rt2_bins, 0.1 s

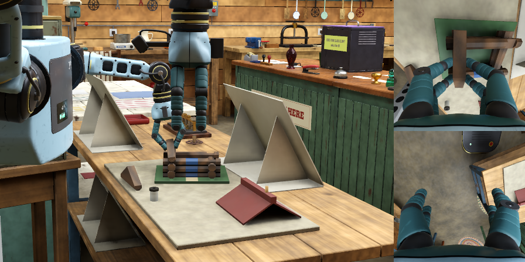R 377 -257 348, 0 0 -100, 0 100 0, 112, tips 19 -66 131, 19 66 131, -19 66 131, -19 -66 131. L 314 568 112, 15 -1 -99, 99 4 15, 15, tips 18 16 130, 19 -16 130, -19 -16 130, -19 15 130. Base. Camera 384 -1210 516, 1 98 -20, 100 0 1

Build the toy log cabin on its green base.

0 128 128 128 128 128 128 0 128 128 128 128 128 128 128 128 128 128 128 128 128 128 128 128 135 128 254 128 128 128 128 128 128 128 128 128 128 128 128 128 128 128
